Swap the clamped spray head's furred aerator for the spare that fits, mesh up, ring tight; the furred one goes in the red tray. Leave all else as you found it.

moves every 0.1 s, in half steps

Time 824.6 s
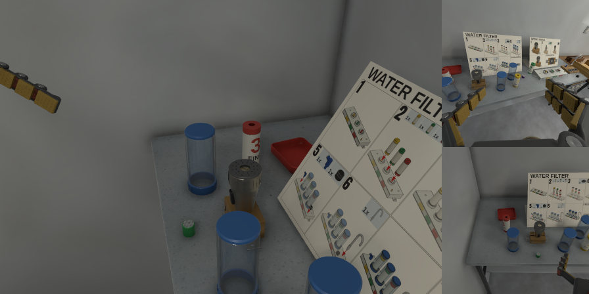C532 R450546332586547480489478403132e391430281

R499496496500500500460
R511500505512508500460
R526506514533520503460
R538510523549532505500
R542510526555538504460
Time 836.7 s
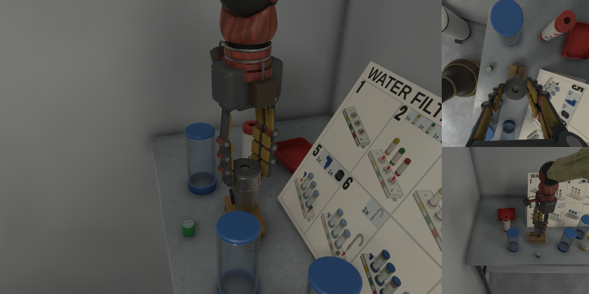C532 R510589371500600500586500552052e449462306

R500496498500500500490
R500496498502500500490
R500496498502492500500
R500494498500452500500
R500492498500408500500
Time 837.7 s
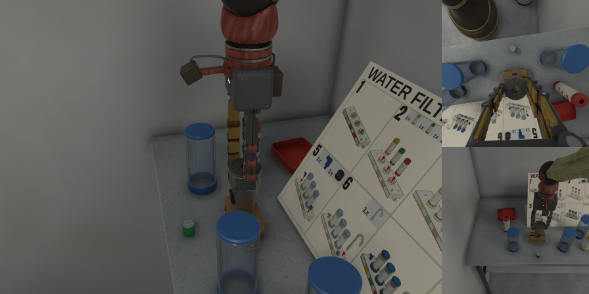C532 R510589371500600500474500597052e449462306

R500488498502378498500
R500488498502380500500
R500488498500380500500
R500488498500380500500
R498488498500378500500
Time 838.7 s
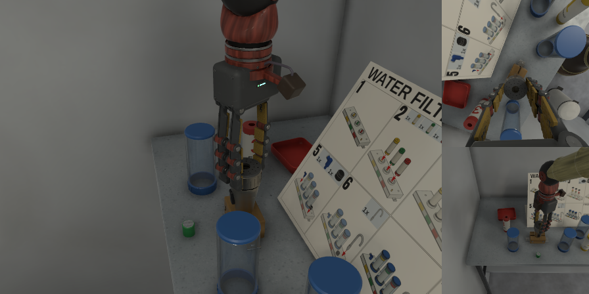C532 R510589372500600500426500433052e448462306

R499488496500380498500
R499488496500380498500
R500488498500380498500
R499488496502378498500
R499488496502386498500
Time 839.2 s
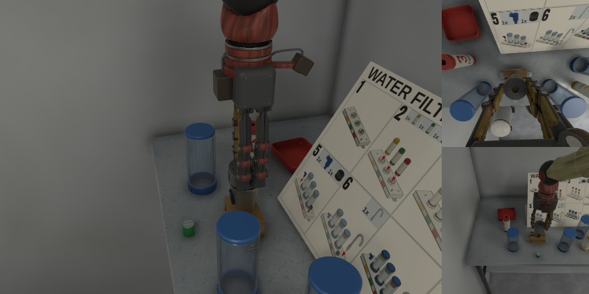C532 R510589372500600500535500406052e449462306

R500488498502426498500
Re497536496
Re497536496
R500488498500500500500
Re495534495
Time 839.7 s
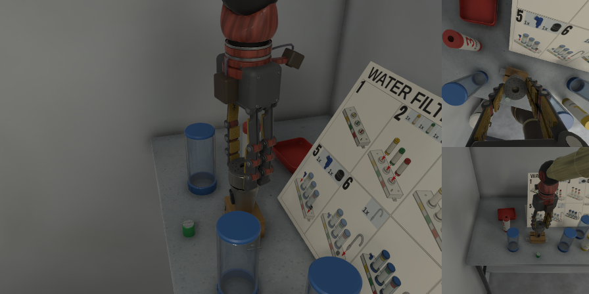C532 R510589372500600500554500416052e449462306

hold
Re495530495
Re497526496
Re495526497
R499488496502500500511
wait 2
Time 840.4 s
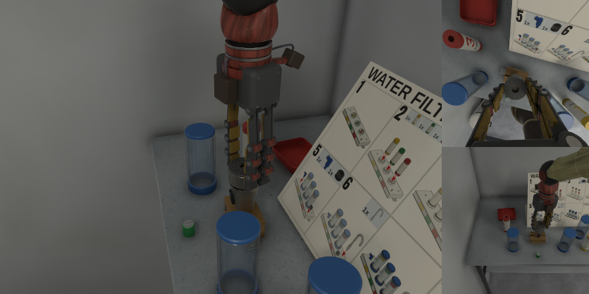C532 R510589372500600500554500416052e448462306

Re500530500
hold
hold
R500502498500508500500
R500504498500546500500
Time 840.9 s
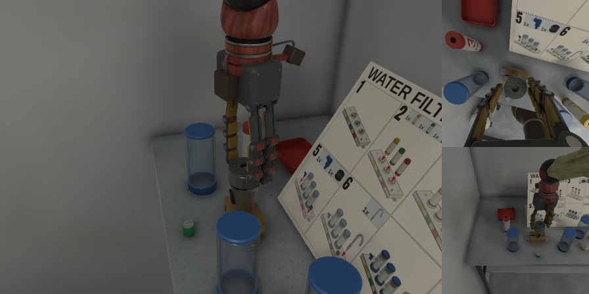C532 R510587372500600501554501416063e448463305

R497504496500588500500
R497504496500610500500
R497498496500614502500
R499496496500614502500
R499496496500616500500
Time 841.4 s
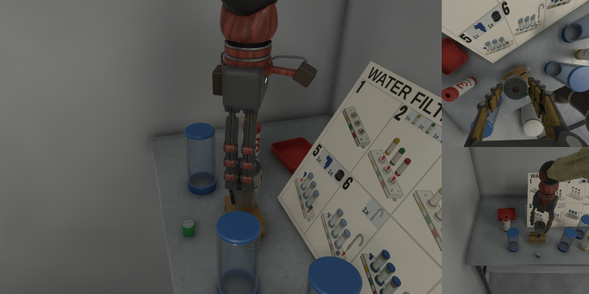C532 R510589372500600500466500406063e448463306

R499498496500616500500
R500496498500614500500
R500496498500614502500
R500496498500614502500
R499496496500616502500
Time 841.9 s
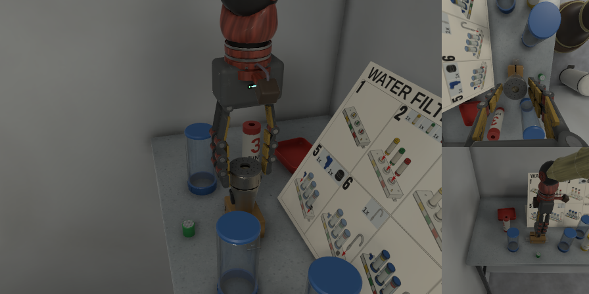C532 R510589372500600500402500481063e449463306

R499496496500616500500
R497496496500614500500
R497496496500614500500
R500496498500616502500
R500496498500616502500
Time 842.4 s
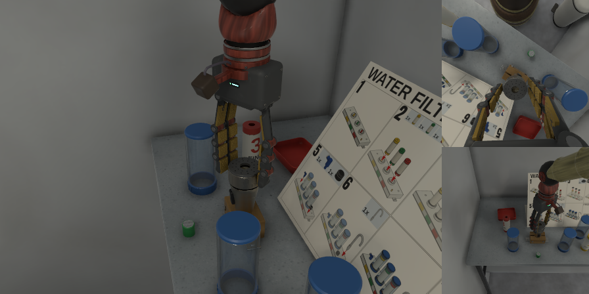C532 R510589372500600500433500574063e448462306

R500496498500614502500
R499498496500614500500
R499496496500614500500
R497496496500614500500
R500494498502616502500
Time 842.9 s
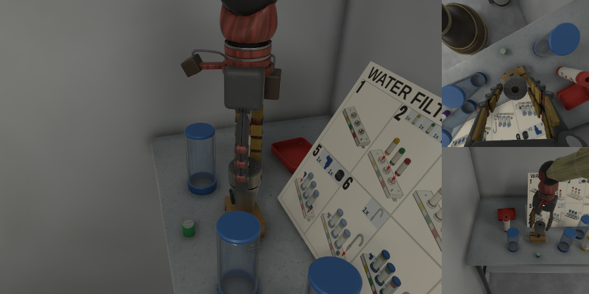C532 R510589371500600500528500596063e449462306

R500496498502616502500
R500496498500614500500
R499496496500606500500
R500496498500570500500
R499496496
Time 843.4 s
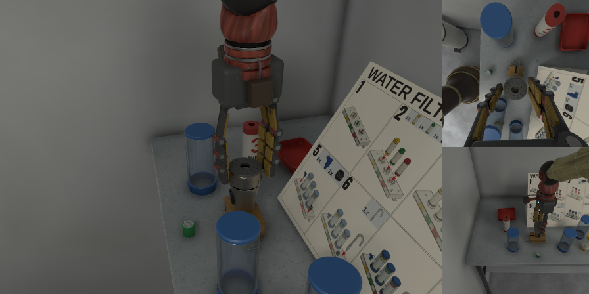C532 R510589372500600500593500536063e449462306

hold
hold
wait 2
R498496498
hold
R497494496
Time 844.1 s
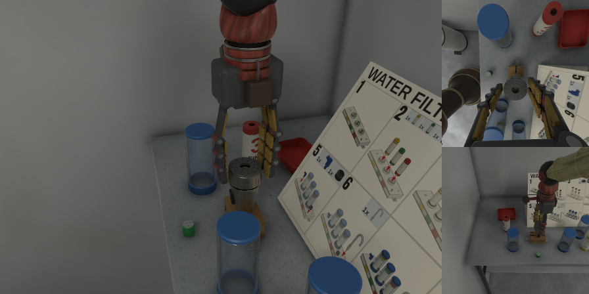C532 R510589372500600500594500535063e449462306

hold
R499496496
hold
R500498498500500500460
R500496498500500500460
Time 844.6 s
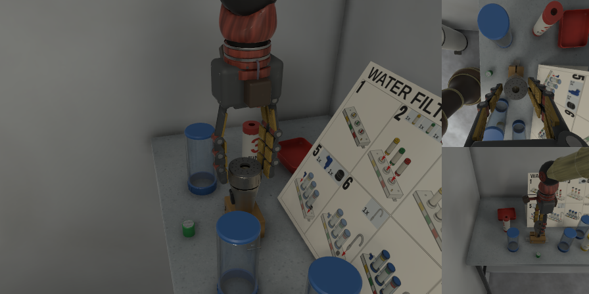C532 R510589371500600500594500535063e449462306

R500496498500500500460
hold
hold
R497496496
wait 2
R499496496500500500460
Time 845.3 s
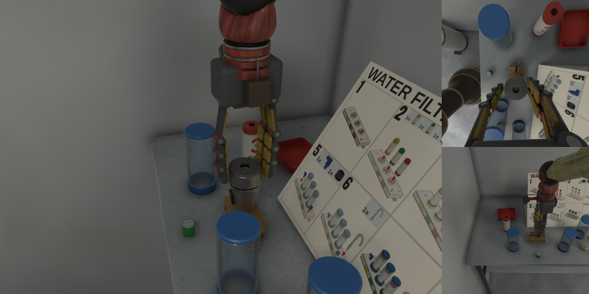C532 R510589371500600500594500535056e448462306

R500496498500500500460
R497496496500500500490
R497496496500500500490
R497496496500500500490
hold
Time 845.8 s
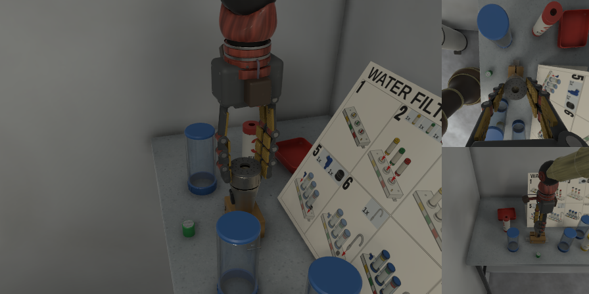C532 R510589372500600500594500535052e448462306

R497496496500476500500
R497494496500432500500
R497492496500398500500
R497490496500386500500
R497488496500384500500
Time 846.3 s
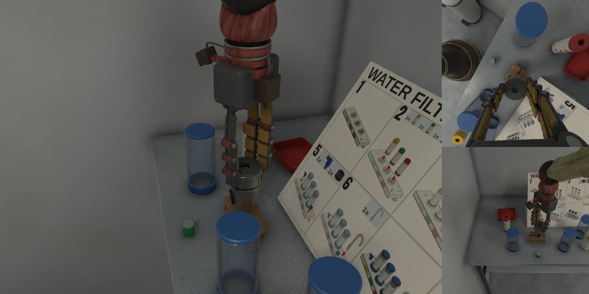C532 R510589372500600500557500582052e448461306

R497488496500384500500
R497488496500384500500
R497488496500384500500
R497488496502384498500
R497488496502384498500
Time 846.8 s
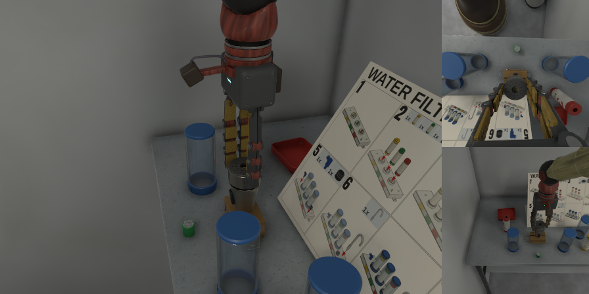C532 R510588371500600500460500592052e448461306

R498488498500382500500
R498488498500382500500
R498488498500384500500
R498488498500384500500
R498488498500384498500
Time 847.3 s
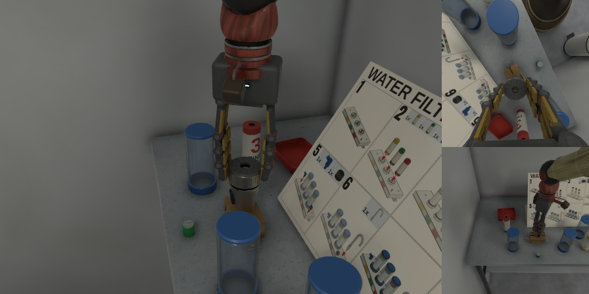C532 R510588371500600500401500513052e448461306

R498488498500384498500
R498488498500384498500
R498488498500382498500
R498488498502382498500
R496488499502384498500
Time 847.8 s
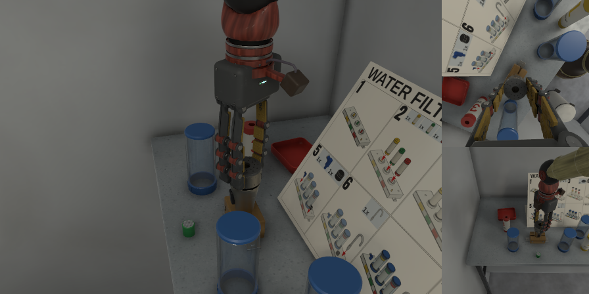C532 R511588371499600500438499421052e449461306

R496488499502384498500
R496488499502384498500
R495488497502384500500
R495488497502384500500
R495488497502408500500
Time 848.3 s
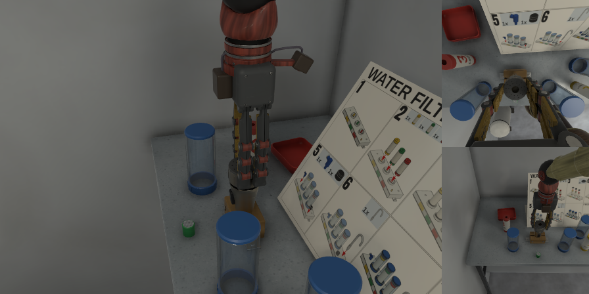C532 R511588372500600499535499406052e448460306

R495488497502450500500
hold
hold
hold
R497488496500500502511
hold
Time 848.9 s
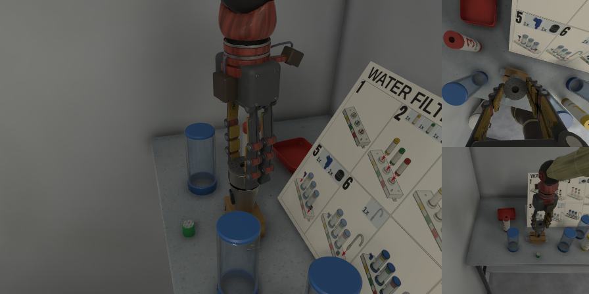C532 R511588372501600500554499416052e448460306

hold
hold
hold
hold
hold
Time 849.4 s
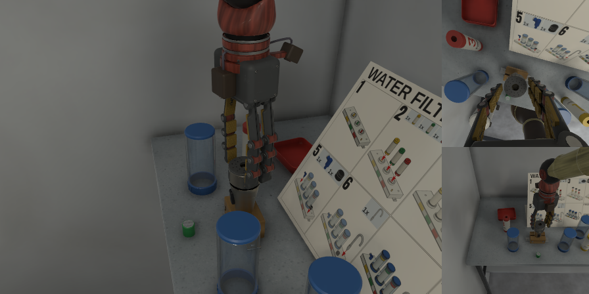C532 R510586371500600500554500416063e448460306

hold
R500500498500524500500
R497502496500568500500
R497504496500602500500
R500500498502614500500
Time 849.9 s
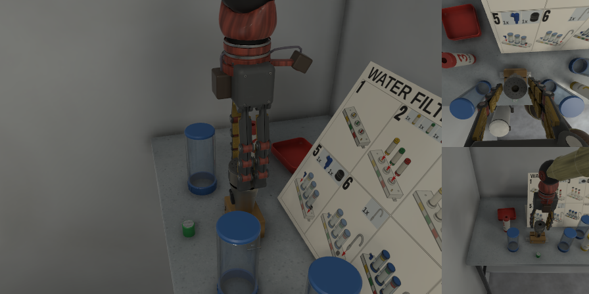C532 R510588371500600500526500403063e449461307

R500498498502614500500
R499496496500614502500
R499496496500616502500
R500496498500616500500
R500496498500614500500
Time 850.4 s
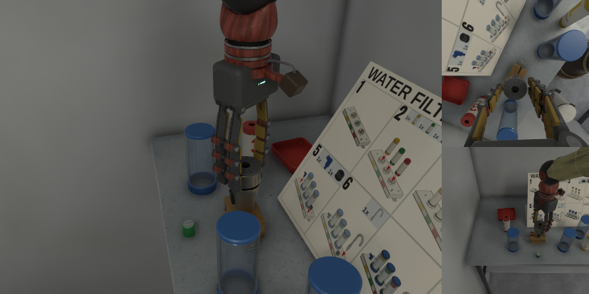C532 R510588371500600500424500435063e449461307

R499496496500614500500
R499496496500614502500
R499496496500616502500
R500496498500616500500
R500496498500614500500
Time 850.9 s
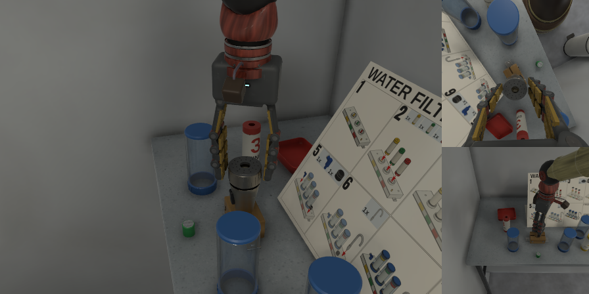C532 R510588371500600500405500532063e449461307

R498496498500614500500
R499496496500614502500
R499496496500616502500
R499496496500616500500
R500496498500614500500
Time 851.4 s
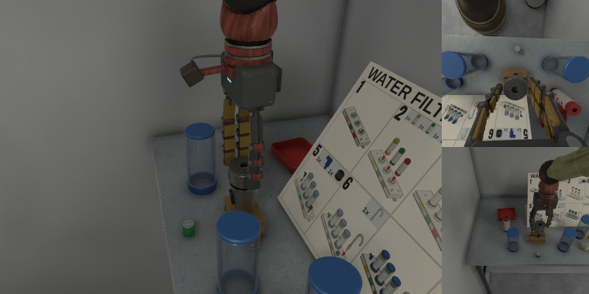C532 R510588371500600500478500598063e449460307

R498496498500614500500
R500496498502614500500
R499496496502614500500
R499496496500616502500
R499496496500616502500
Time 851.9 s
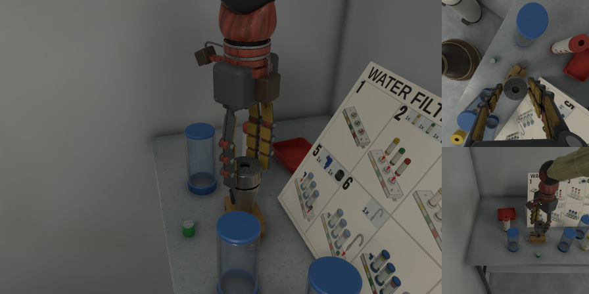C532 R510588371500600500572500569063e449460307

R500498498500590500500
R498496498500546500500
hold
R499496496
Re500520500
